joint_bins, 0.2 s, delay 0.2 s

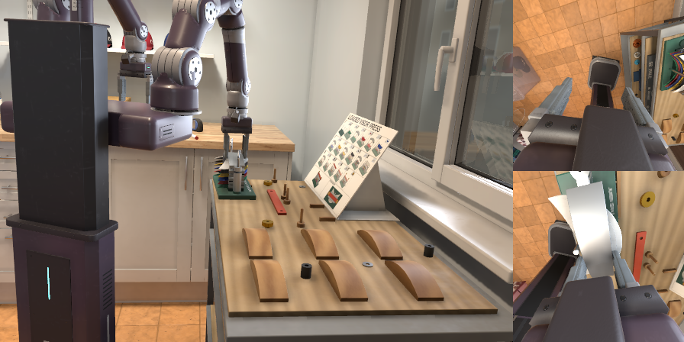R joints 8 26 32 105 -2 17 -33, 395 -241 139, 0 -1 -100, 45 -89 1, 50. L joints -10 8 22 109 0 42 10, 394 130 289, 0 0 -100, 0 -100 0, 94. Torso joints 851. Base. Camera -1035 -738 455, 93 27 -24, 30 -95 6

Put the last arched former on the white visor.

128 128 128 128 128 128 128 107 128 128 128 128 128 128 128 255 128 128 128 128
